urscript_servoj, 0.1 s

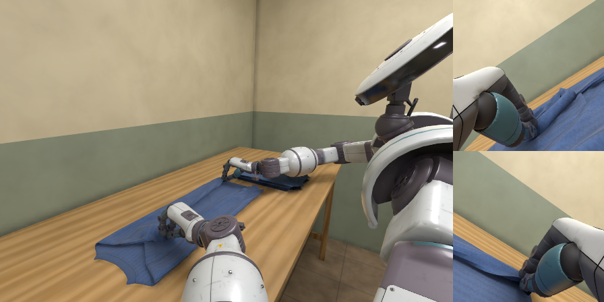R joints 96 60 -75 121 -7 -58 87, 822 -226 40, 67 1 -75, 75 1 67, 0, tips 20 48 155, 30 63 155, 6 63 155. L joints 56 69 -38 136 -9 -54 78, 696 266 40, 67 -4 -75, -74 4 -67, 0, tips 21 -51 153, 29 -63 155, 6 -64 155. Torso joints 283. Base. Camera 210 677 454, 54 -81 -24, -83 -56 0
servoj([1.6681, 1.0551, -1.3166, 2.1101, -0.1303, -1.0185, 1.5120]) # right
rq_move(255) # right
set_thumb([0.020, 0.048, 0.155]) # right
set_index([0.030, 0.063, 0.155]) # right
set_middle([0.006, 0.063, 0.155]) # right
servoj([0.9825, 1.2052, -0.6711, 2.3811, -0.1623, -0.9502, 1.3624]) # left
rq_move(255) # left
set_thumb([0.021, -0.051, 0.153]) # left
set_index([0.029, -0.063, 0.155]) # left
set_middle([0.006, -0.064, 0.155]) # left
set_torso([0.283])
set_base([0.000, 0.000, 0.0000])

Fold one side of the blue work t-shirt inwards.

servoj([1.6637, 1.0543, -1.3151, 2.1118, -0.1379, -1.0241, 1.5185]) # right
set_thumb([0.023, 0.069, 0.148]) # right
set_index([0.029, 0.052, 0.151]) # right
set_middle([0.006, 0.058, 0.153]) # right
set_thumb([0.023, -0.066, 0.148]) # left
set_index([0.029, -0.052, 0.151]) # left
set_middle([0.007, -0.058, 0.152]) # left
set_base([0.000, 0.000, 0.0001])
